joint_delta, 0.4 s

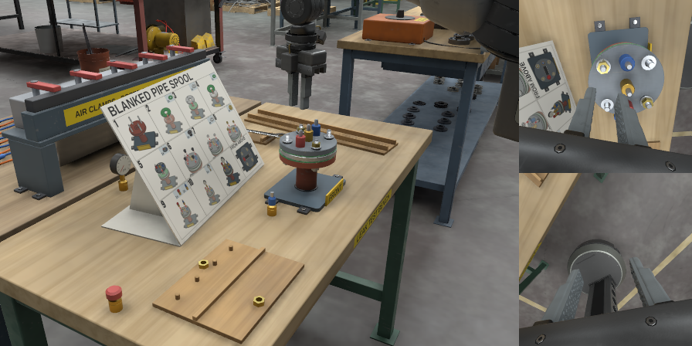R joints 130 48 -121 127 -75 21 0, 425 -330 317, 0 0 -100, -27 -96 0, 57. L joints 105 2 -123 66 -66 26 -109, 625 100 209, 0 0 -100, -99 -10 0, 24. Torso joints 815. Base. Camera -201 807 541, 73 -53 -42, -59 -81 0

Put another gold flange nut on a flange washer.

R501502500501500499499500 L470654566669470375778500 B500500500
